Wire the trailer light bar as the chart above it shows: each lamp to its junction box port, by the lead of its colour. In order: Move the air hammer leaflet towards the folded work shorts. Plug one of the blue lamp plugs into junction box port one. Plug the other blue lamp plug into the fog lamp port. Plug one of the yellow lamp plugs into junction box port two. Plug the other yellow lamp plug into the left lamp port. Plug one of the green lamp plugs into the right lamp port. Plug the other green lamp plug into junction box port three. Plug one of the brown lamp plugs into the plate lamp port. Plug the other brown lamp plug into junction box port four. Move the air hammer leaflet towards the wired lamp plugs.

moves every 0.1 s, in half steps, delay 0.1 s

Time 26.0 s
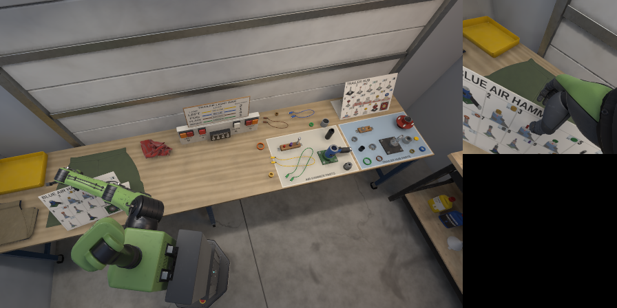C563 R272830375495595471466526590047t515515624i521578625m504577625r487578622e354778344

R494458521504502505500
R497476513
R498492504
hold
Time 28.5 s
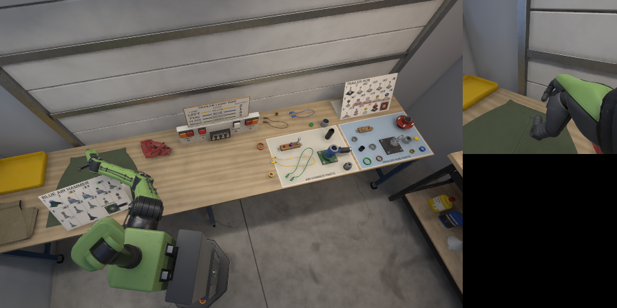C563 R284828413447585503471479593020t517523606i517571608m506544574r490540566e382790360

R605522530518474522500
R608522515513468515500t500501500
R606520496508462509500
R602518479501460504500t500499499i500498499
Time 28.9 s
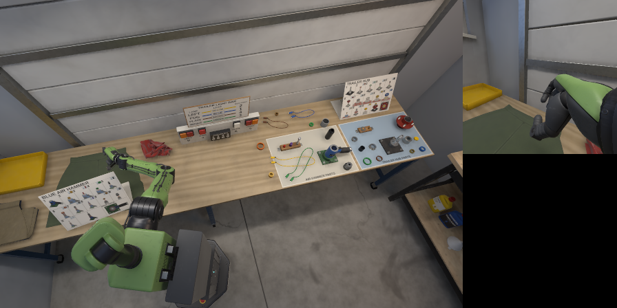C563 R306832418436577500457464583018t517523607i517569608m506544574r490540566e410788370

R597516464494456502500t500502499i501496499m500500498r500500498
R594512454487454500500t500502500i499500500m500500499r500500501
R589506445482454500500i499501500m500500501r500500501
R584500438477456498500m500500501
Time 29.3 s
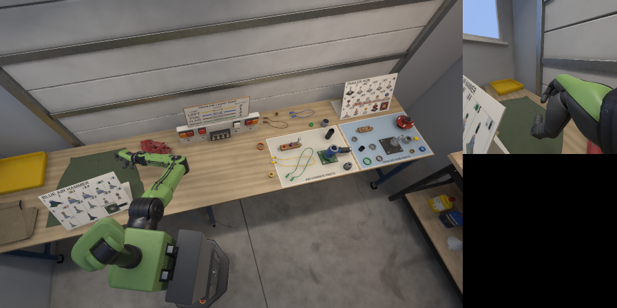C563 R326835409438575476433467567016t517525606i517567607m506544573r490540566e429776379

R577494439475458498500i500501500
R569488443473462496500
R559484452475468498500
R547484459477474498500
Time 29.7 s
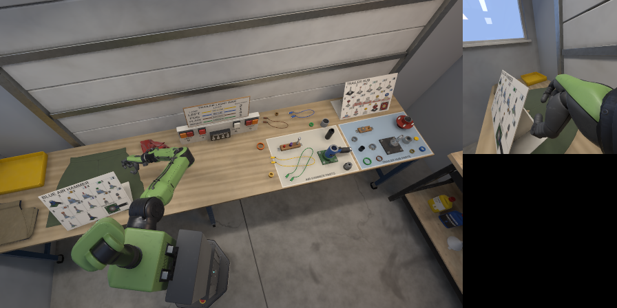C563 R342834396451569446416479550016t517525606i517569607m506544574r490540566e436764384

R528488477486484499500
R511494491
hold
hold
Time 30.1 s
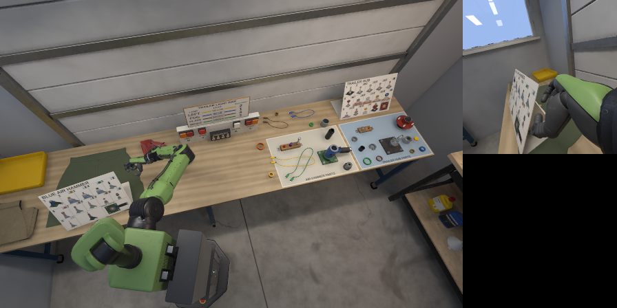C563 R347832391457564436411484543016t517525606i517569607m506544574r490540566e437760385

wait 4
R500500500 B500500499
B500500497
B500500493
B500500488
B500500484
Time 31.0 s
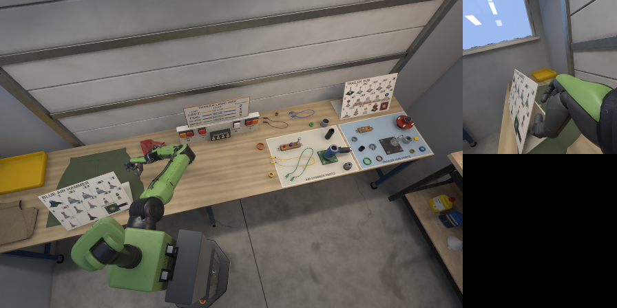C563 R348832392457564437412484544016t517525606i517569607m506544574r490540566e438760385

B500500480
R501500502 B500500476
B500500472
B500500469
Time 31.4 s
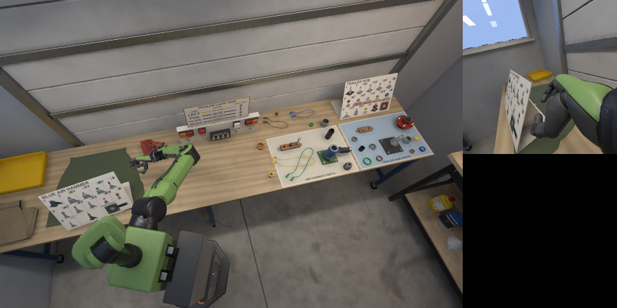C563 R355832396453564439414484549016t517525606i517569607m506544574r490540566e444760385

B500500465
B500500461
B500500458
B500500454
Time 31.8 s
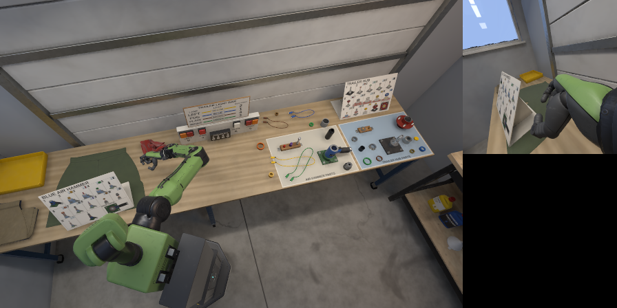C563 R369832403447564444419484557016t517525606i517569607m506544574r490540566e456760382

B500500450
B500500447
R502500501 B500500445
B500500441
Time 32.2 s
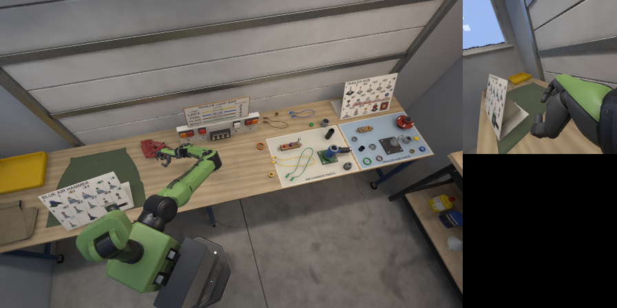C563 R386832409441564451427484566016t517525606i517569607m506544574r490540566e472760377

B500500438
B500500435
B500500432
B500500429
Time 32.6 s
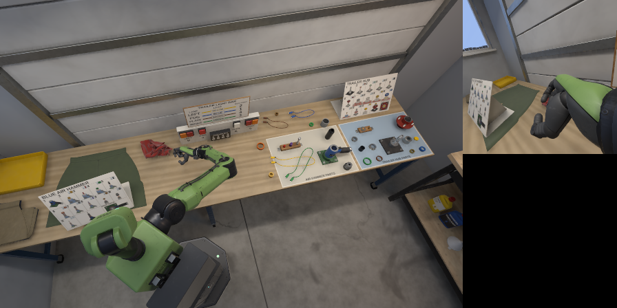C563 R415832415432564464442484580016t517525606i517569607m506544574r490540566e491760367

R501500498 B499500427
B499500425
B500500423
B500500420
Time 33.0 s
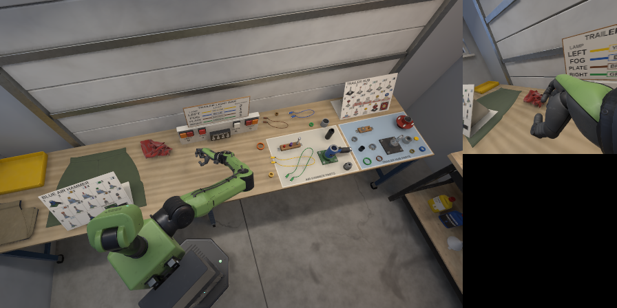C563 R447832413426564479460484590016t517525606i517569607m506544574r490540566e511760351

B500500419
B500500417
B500500415
B500500413
